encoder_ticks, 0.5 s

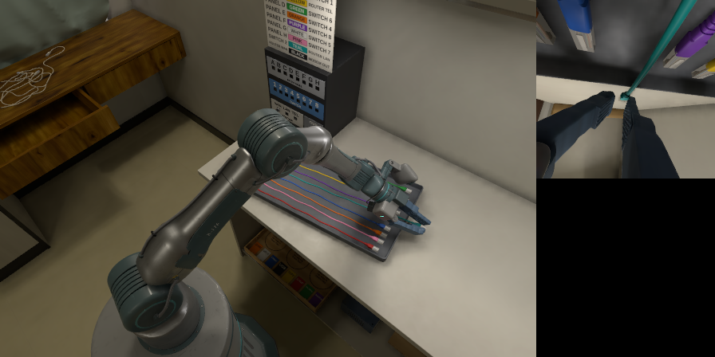R joints 11 52 91 -92 46 148, 694 -315 803, 29 -79 -54, 96 22 19, 19. Torso joints 73. Base. Camera 61 -424 1681, 40 50 -77, 70 -71 -9
2177,2642,3083,999,2571,3729,19,73,0,0,2048

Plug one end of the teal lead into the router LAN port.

2189,2656,2969,1337,2569,3368,19,73,0,0,2048
